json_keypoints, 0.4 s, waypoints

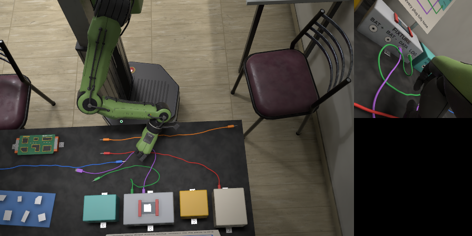R 178 -520 51, -31 -17 -94, -25 -94 25, 11, tips 18 29 106, 17 66 108, 7 44 74, -10 40 66. Base. Camera 399 -901 1471, -6 37 -93, 99 12 -2
{"arm": {"points": [215.1, -499.7, 163.0, 182.3, -505.6, 46.7, 174.6, -534.8, 54.5], "thumb": [17.6, 28.5, 106.1], "index": [17.4, 65.6, 107.6], "middle": [6.6, 43.7, 74.3], "ring": [-9.9, 40.0, 65.9]}, "base": [0.0, 0.0, 0.000]}

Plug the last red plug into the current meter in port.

{"arm": {"points": [128.6, -499.4, 152.7, 56.2, -508.2, 56.1, 57.6, -538.6, 62.9], "thumb": [17.0, 28.3, 106.3], "middle": [6.5, 43.8, 74.5], "ring": [-9.9, 39.9, 65.9]}}
